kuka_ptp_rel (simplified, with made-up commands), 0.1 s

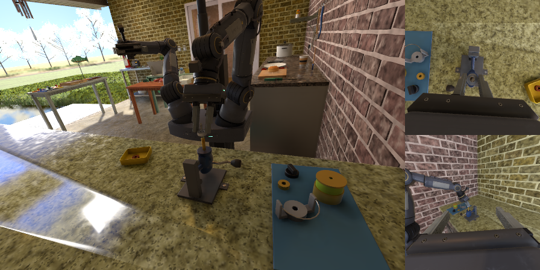R joints -6 -40 -20 118 49 67 96, 283 -216 391, 62 78 -9, 79 -62 4, 110. L joints -30 19 -25 93 -20 46 15, 548 206 171, 45 1 -89, 1 -100 0, 26. Torso joints 576. Base. Camera 968 417 385, -80 -40 -45, -40 91 -11

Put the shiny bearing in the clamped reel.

L: PTP_REL {A1 0.16, A2 0.27, A3 -0.07, A4 0.65, A5 -0.06, A6 -0.94, A7 0.14}
L: GRIP(0.0)
